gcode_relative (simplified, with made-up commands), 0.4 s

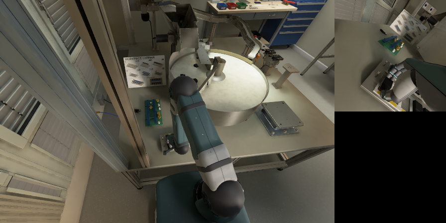R 408 116 37, -2 11 -99, 99 12 -1, 34, tips 15 22 124, 24 71 125, 6 71 125. Base. Camera 15 167 919, 62 -5 -79, -8 -100 0

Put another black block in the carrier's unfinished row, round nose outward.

G91 G1 X1.4 Y2.2 Z-1.0 A0.0 B0.0 C0.0 S19.4
